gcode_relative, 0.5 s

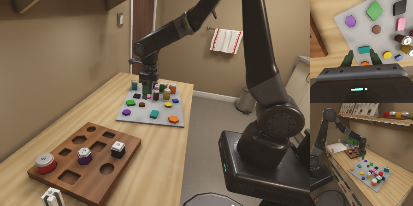R 534 -172 126, 0 1 -100, -14 -99 -1, 51. Camera 384 537 497, 13 -86 -50, -98 -20 8

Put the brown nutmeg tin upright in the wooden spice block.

G91 G1 X-10.8 Y-120.0 Z-3.1
